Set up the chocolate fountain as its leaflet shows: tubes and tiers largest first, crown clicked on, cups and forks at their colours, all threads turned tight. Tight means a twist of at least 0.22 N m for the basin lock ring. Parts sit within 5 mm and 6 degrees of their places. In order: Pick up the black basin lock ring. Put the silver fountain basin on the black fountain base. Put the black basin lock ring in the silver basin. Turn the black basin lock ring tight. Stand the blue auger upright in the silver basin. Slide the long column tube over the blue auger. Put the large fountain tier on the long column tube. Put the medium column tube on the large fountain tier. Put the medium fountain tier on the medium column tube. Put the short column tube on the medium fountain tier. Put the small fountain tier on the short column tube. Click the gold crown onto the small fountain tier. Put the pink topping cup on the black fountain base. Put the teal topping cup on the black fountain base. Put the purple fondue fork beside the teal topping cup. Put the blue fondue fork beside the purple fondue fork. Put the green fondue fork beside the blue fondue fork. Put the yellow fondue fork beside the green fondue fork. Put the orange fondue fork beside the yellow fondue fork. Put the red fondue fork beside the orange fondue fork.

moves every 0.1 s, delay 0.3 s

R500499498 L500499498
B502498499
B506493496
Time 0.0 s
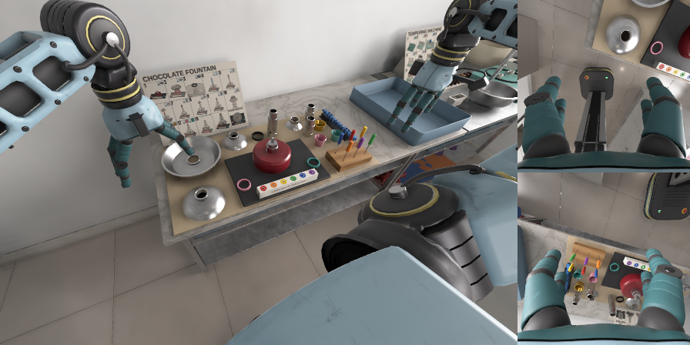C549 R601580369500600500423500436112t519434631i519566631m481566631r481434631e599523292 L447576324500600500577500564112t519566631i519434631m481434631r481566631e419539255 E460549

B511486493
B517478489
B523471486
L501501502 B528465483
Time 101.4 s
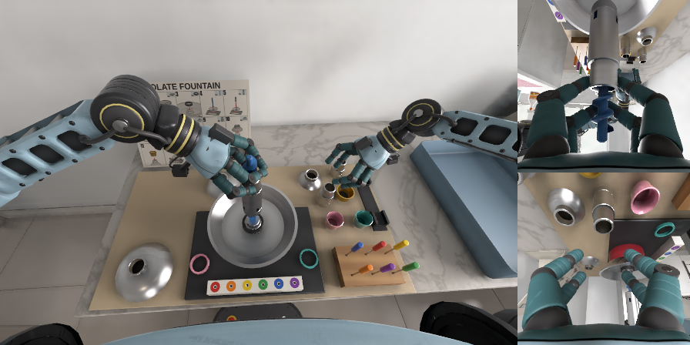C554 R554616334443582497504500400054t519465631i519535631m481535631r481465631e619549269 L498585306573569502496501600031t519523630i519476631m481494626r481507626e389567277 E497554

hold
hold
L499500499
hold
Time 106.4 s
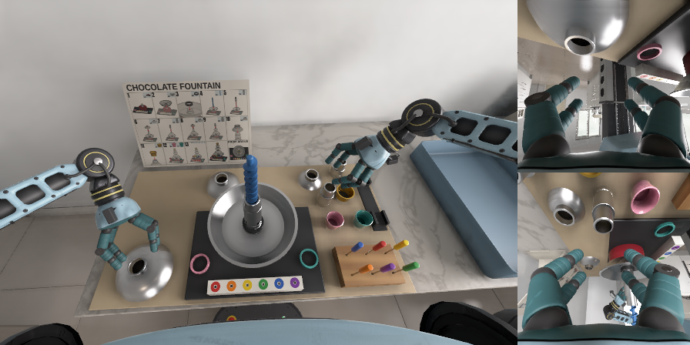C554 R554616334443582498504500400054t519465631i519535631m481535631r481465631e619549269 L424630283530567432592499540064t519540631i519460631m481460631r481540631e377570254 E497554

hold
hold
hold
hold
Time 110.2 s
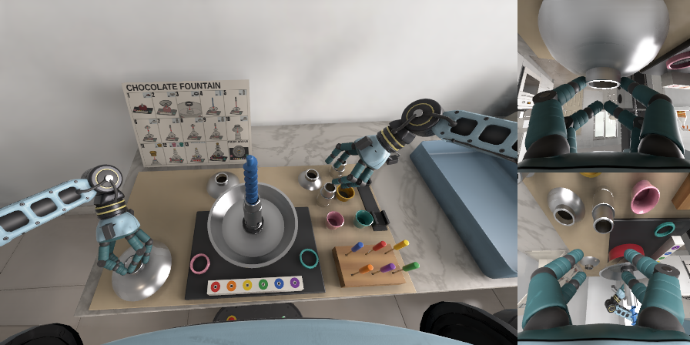C554 R554616334443582497504500400054t519465631i519535631m481535631r481465631e619549269 L422635279522567429595500530040t519527630i519471631m481492625r481508626e377570253 E497554

L537442497499494500500
L538441497500494499500
L538441497499493499500
L539441497499494499500
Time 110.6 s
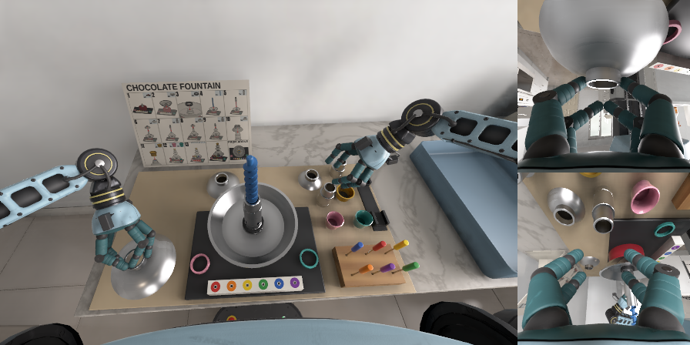C554 R554617334443582497504500400054t519465631i519535631m481535631r481465631e619549269 L431618278526568431594500535040t519527630i519471631m481492625r481508626e376566253 E497554

L538440498499494499500
L538440500499494499500
L537439503499493499500
L537439506499493499500e515490534
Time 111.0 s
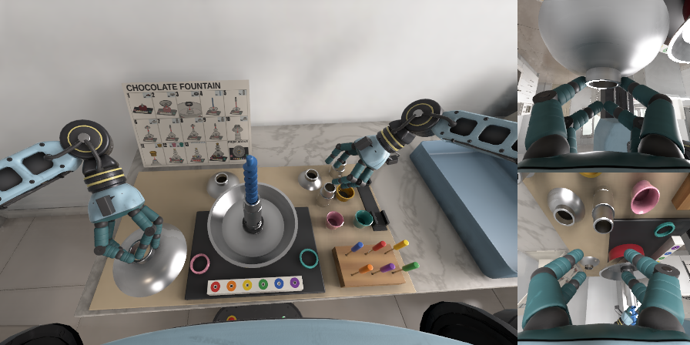C554 R554617334443582497504500400054t519465631i519535631m481535631r481465631e619549270 L444599278530568433591500541040t519527630i519471631m481492625r481508626e377564258 E497554

L536439509499493499500
L535439511499493499500
L534439514499494499500
L533439516499494499500
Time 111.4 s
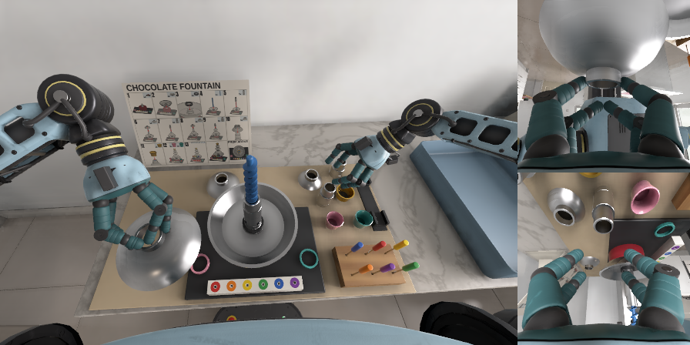C554 R554616334443582497504500400054t519465631i519535631m481535631r481465631e619549269 L456579279535568435588500548040t519527630i519471631m481492625r481508626e382561268 E497554

L532439519499494499500
L531440521500493499500
L530440522500493499500
L530441523500493499500
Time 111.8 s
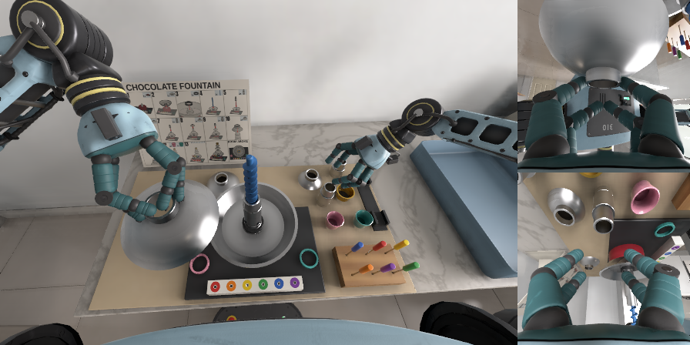C554 R554616334443582497504500400054t519465631i519535631m481535631r481465631e619549269 L468559284540567438584500554040t519527630i519471631m481492625r481508626e391555281 E497554

L533444525500492499500
L537453528500491499500
L541477529500489499500
L541504527500488499500
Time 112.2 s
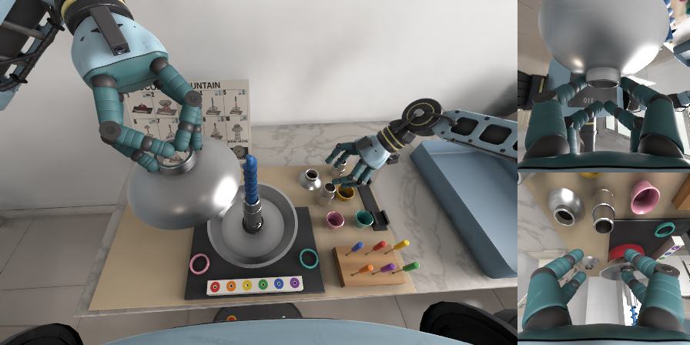C554 R554616333443582497504500400054t519465631i519535631m481535631r481465631e619549269 L478539292544567441580500560040t519527630i519471631m481492625r481508626e403545291 E497554

L534528521500489499500
L524539514500491499500
L514541508
L508535504501496500500
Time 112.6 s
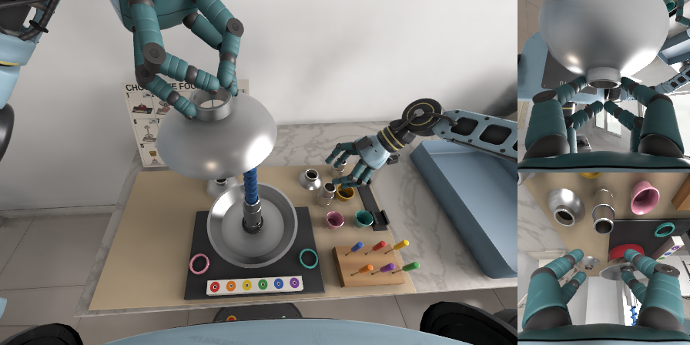C554 R554616333443582497504500400054t519465631i519535631m481535631r481465631e618549269 L491533301550567446573500568040t519527630i519471631m481492625r481508626e412541295 E497554

L504522501501497500500
hold
L500503499
L499501499
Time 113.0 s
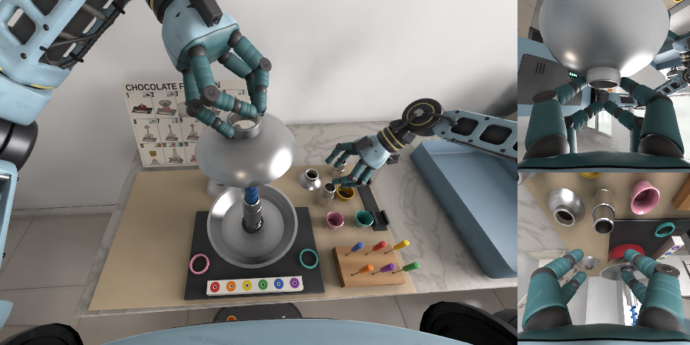C554 R554616333443582497504500400054t519465631i519535631m481535631r481465631e619549269 L497546305554567449569500573040t519527630i519471631m481492625r481508626e411547295 E497554

hold
hold
hold
hold
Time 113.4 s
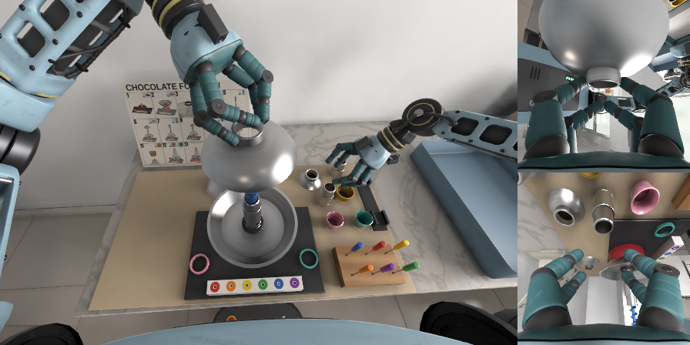C554 R554616333443582497504500400054t519465631i519535631m481535631r481465631e619549269 L497547305555567450568500574040t519527630i519471631m481492625r481508626e411547295 E497554

L498499498
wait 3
L499504499
L499510499
L499519499
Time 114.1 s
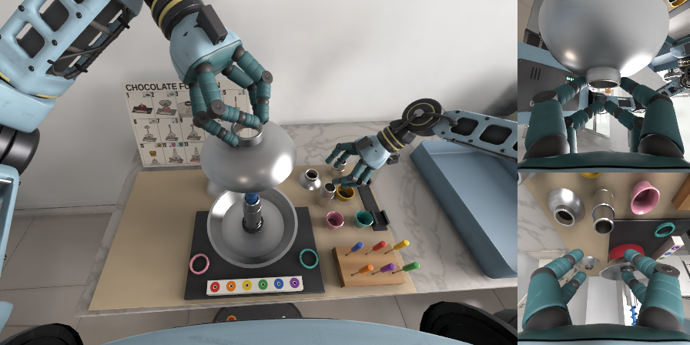C554 R554616333443582497504500400054t519465631i519535631m481535631r481465631e619549269 L497547305555567450568500574040t519527630i519471631m481492625r481508626e410547295 E497554

L499527499500500501500
L499535498e494515497
L499542499e493518496
L499547498500500500500e491521494
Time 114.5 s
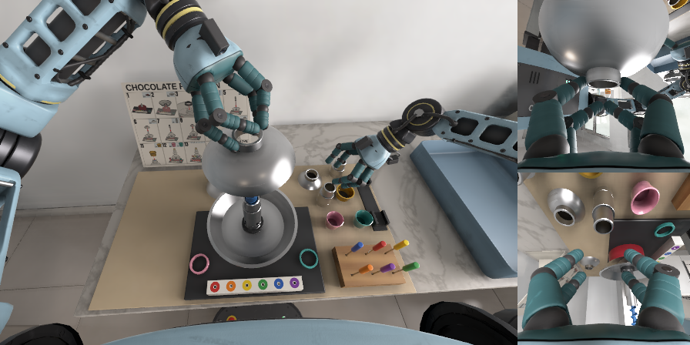C554 R554616333443582497504500400054t519465631i519535631m481535631r481465631e619549269 L497553305555567450568500574040t519527630i519471631m481492625r481508626e409550295 E497554

L498549499e492521494
L499550498
L498550499
L499549498
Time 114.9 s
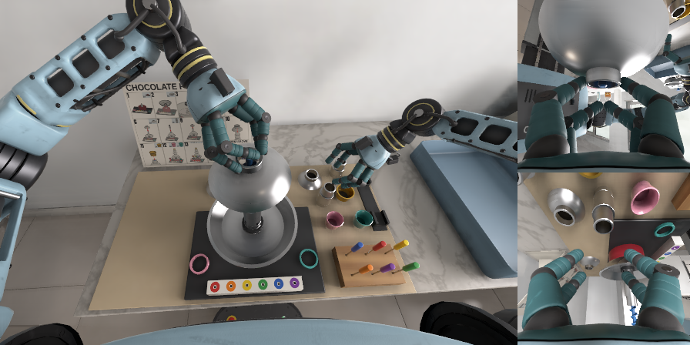C554 R554616333443582497504500400054t519465631i519535631m481535631r481465631e619549269 L497568305554567450568501574040t519527630i519471631m481492625r481508626e407557293 E497554

L499546499
L499540498
L499532499
L499520498
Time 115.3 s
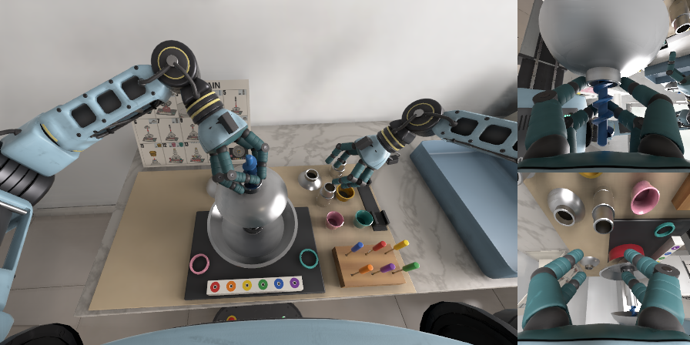C554 R554616333443582497504500400054t519465631i519535631m481535631r481465631e619549269 L497585305554567449568501574040t519527630i519471631m481492625r481508626e405564291 E497554

hold
Lt500486498i500523493m500500501
L499500499
hold
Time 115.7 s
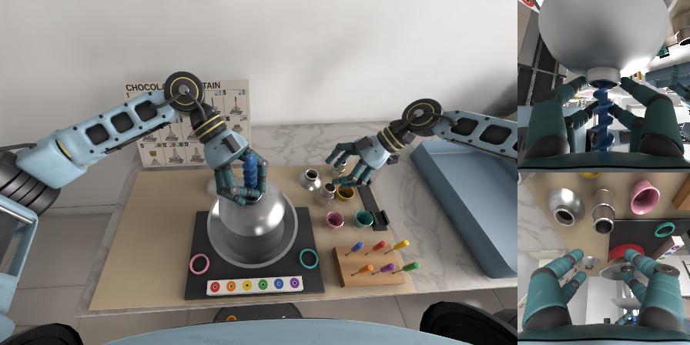C554 R554616333443582497504500400054t519465631i519535631m481535631r481465631e619549269 L497593305554567450568501574040t519527630i519471631m481492625r481508626e404567289 E497554

hold
L499500499
L499502499
L499505499
L499506499
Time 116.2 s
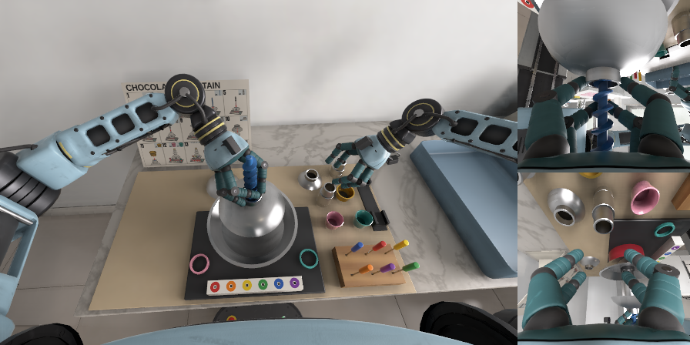C554 R554616333443582497504500400054t519465631i519535631m481535631r481465631e619549269 L497594305554567450567501574040t519527631i519471631m481492626r481508626e404567289 E497554

L499506499
L499506499
L499506499
L499507499
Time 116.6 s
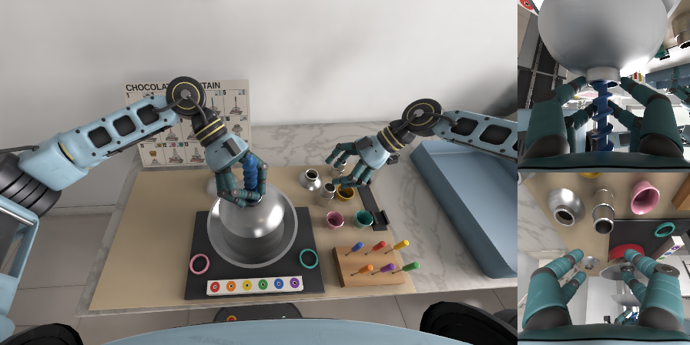C554 R554616333443582497504500400054t519465631i519535631m481535631r481465631e619549269 L497595305554567450568501574040t519527631i519471631m481492626r481508626e404568289 E497554

L499507499
L499507498
L499507498
L499506499
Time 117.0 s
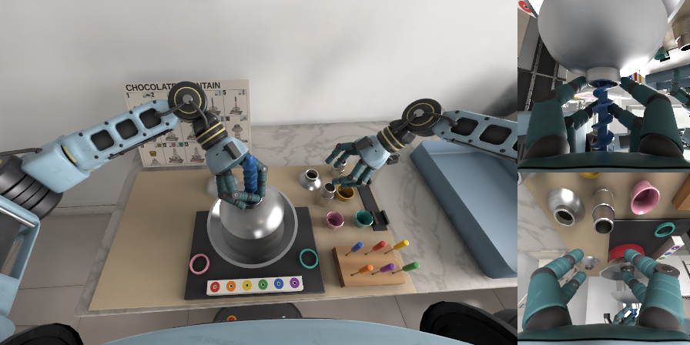C554 R554616333443582497504500400054t519465631i519535631m481535631r481465631e619549269 L497598305554567450568501574040t519527631i519471631m481492626r481508626e404569289 E497554

L499506499
L499506499
L499507499
L499507499
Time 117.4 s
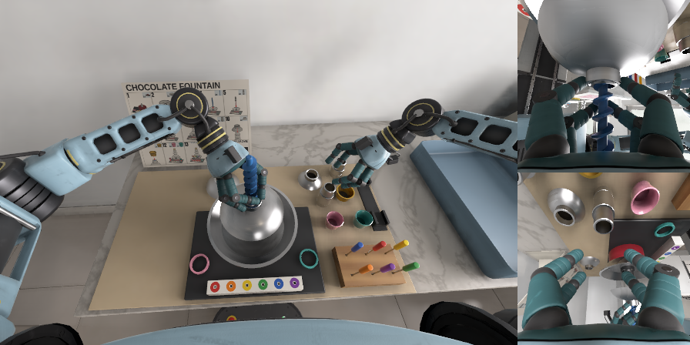C554 R554616333443582497504500400054t519465631i519535631m481535631r481465631e619549269 L497600305554567450568501574040t519527631i519471631m481492626r481508626e404570289 E497554

L499507499
hold
L499499499
hold
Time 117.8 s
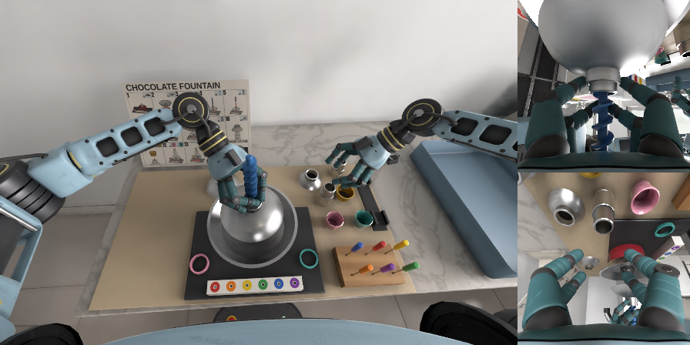C554 R554616333443582497504500400054t519465631i519535631m481535631r481465631e619549269 L497603305554567450567501574040t519527631i519471631m481492626r481508626e404571288 E497554

hold
hold
hold
hold
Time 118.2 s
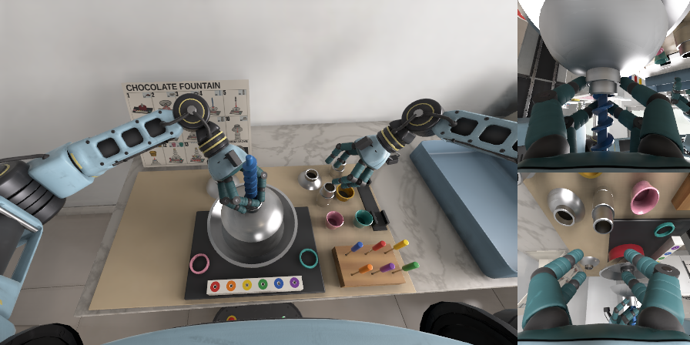C554 R554616334443582497504500400054t519465631i519535631m481535631r481465631e619549269 L497603305554567450567500574040t518527631i519471631m481492626r481508626e404571288 E497554

R500507499 L499499499t500489497i500519495
R500514499 Lt500496499i500507499
R500520499 Lt500501500i500499500m500499500r500501500
R499519499 L498498500t500503500i500497500m500497500r500503500
R500514498 L493492504t500505500i500495500m500495501r500505501
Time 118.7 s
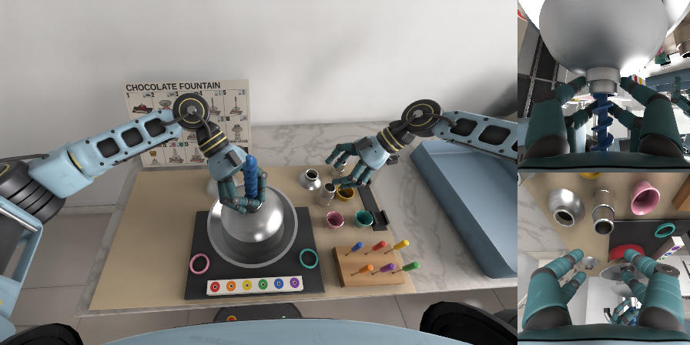C554 R554618334443582497504500400054t519465631i519535631m481535631r481465631e618549270 L497603305554567450567500574041t518528631i519470631m481492626r481508626e404571288 E497554

L487485510t500515500i500485500m500475504r500525504
L479481515t500511500i500487500m500474504r500527505
L473482519500497500500t500506500i500495500m500477503r500523504
R499499499 L465493522501487501500i500501499m500487501r500513501
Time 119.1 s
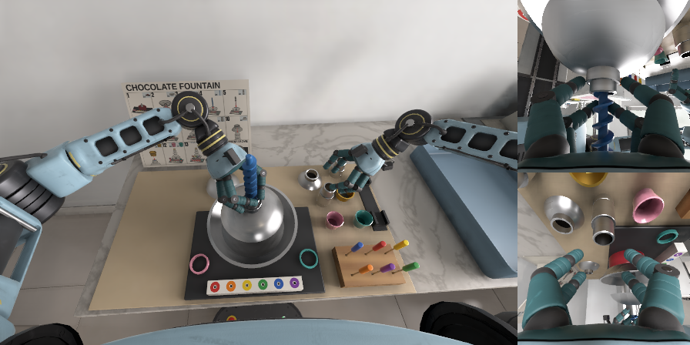C554 R554624333442582497504500400054t519465631i519535631m481535631r481465631e618551271 L495601306554567450567500574054t518535632i519464632m481485628r481515628e404570288 E497554

L458508523502475503500r500507500
L453522524503464505500m500496500
L452530525503456507500i500501500
L457535531503452508500
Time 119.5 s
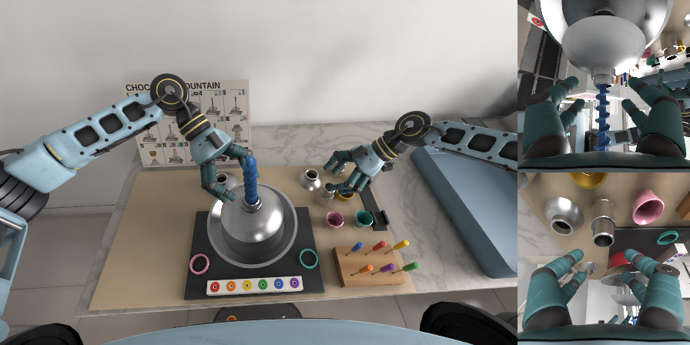C554 R554624333442582497504500400054t519465631i519535631m481535631r481465631e618551270 L485598314559568457558501582066t518541632i519459631m481462631r481537631e397568284 E497554

L466538538502451509500r500501500
L476540546501453508500
L485540550500456508500
L492536550499461507500
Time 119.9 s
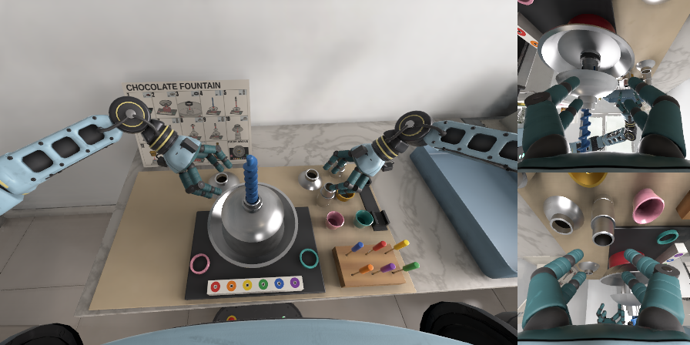C554 R555624334443582498504500400054t519465631i519535631m481535631r481465631e618551271 L472609325566575493509501600065t518541632i519460631m481460631r481539631e385567271 E497554

L497532547499466506500
L500525539500473504500
L502520531500479503500
L502512519500487502500
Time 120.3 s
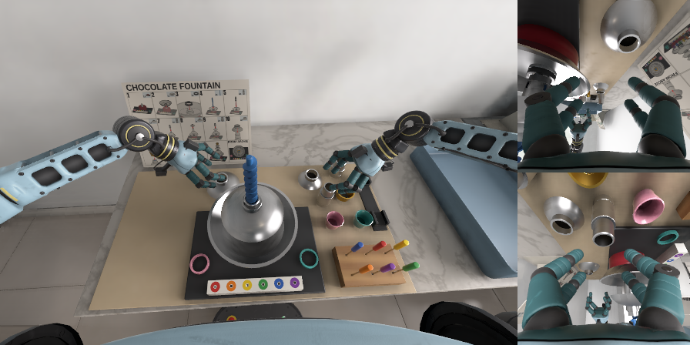C554 R554624333443582497504500400054t519465631i519535631m481535631r481465631e618551271 L467622342557580520464502593064t518541632i519460631m481460631r481540631e387569273 E497554

hold
hold
hold
hold
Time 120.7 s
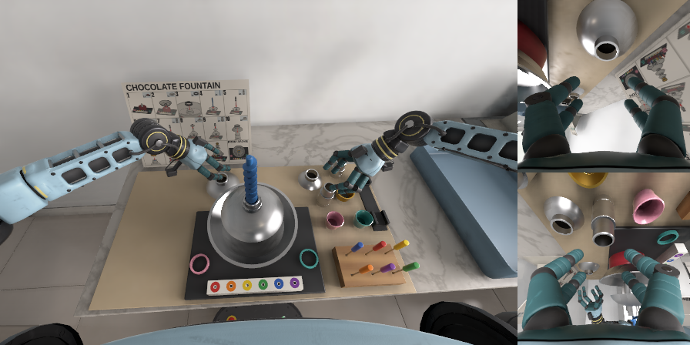C554 R554624333443582497504500400054t519465631i519535631m481535631r481465631e618551271 L468627351550581530447501585064t518541632i519460631m481460631r481540631e391571276 E497554

hold
hold
L501499500
hold
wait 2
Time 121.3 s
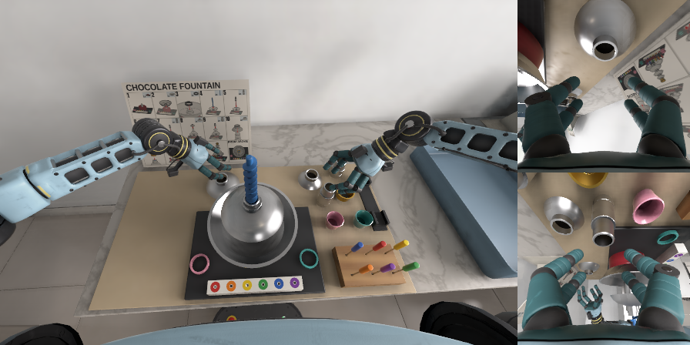C554 R554624333443582497504500400054t519465631i519535631m481535631r481465631e618551271 L468627351549582530447501585064t518541632i519460631m481460631r481540631e391571277 E497554

R497506499
R495514499
R494520499
R493522499
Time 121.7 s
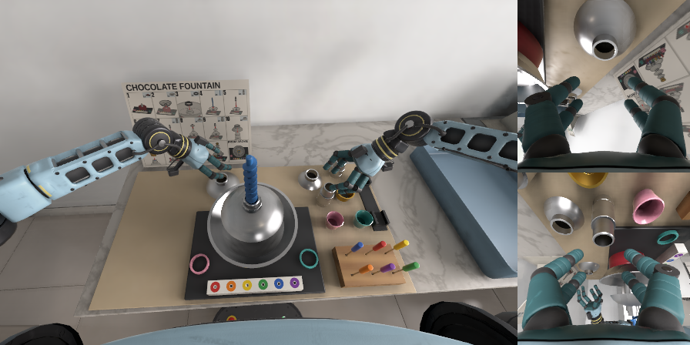C554 R554624333443582497504500400054t519465631i519535631m481535631r481465631e618551271 L468627351549582530447501585064t518541632i519460631m481460631r481540631e391571277 E497554

R494521498501501500500
R494520498
R496514498
hold
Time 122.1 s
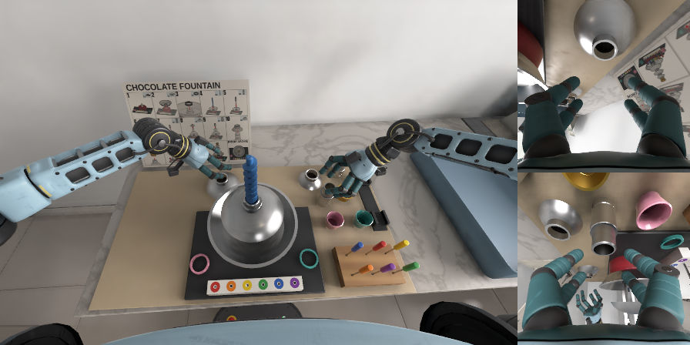C554 R552631333442582497504500400054t519465631i519535631m481535631r481465631e616553273 L468627351549582530447501585064t518541632i519460631m481460631r481540631e391571277 E497554

hold
hold
hold
Rt500506500i500494500m500494500r500506500
